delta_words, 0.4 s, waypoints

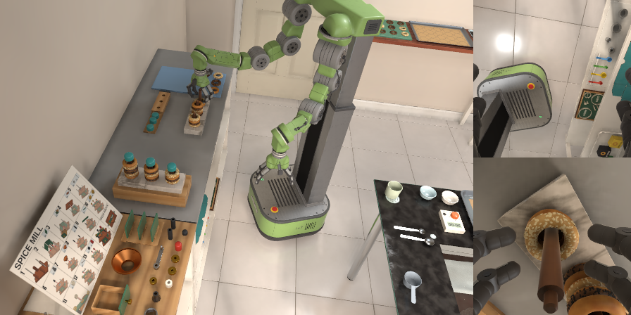R -105 1241 1712, 0 100 0, 80 0 -60, 60, tips 18 -38 138, 18 38 139, -18 38 138, -18 -39 139. L 247 1249 1166, 0 100 0, -100 0 -2, 126, tips 18 74 147, 18 -74 147, -18 -74 147, -18 74 147. Base. Camera 1311, 5 70 72, 100 -7 0

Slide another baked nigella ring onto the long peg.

R right 2 up 66 away 47 cw 5 open 1t500500502i500500501m500502502r500500501 L right 0 B500500500
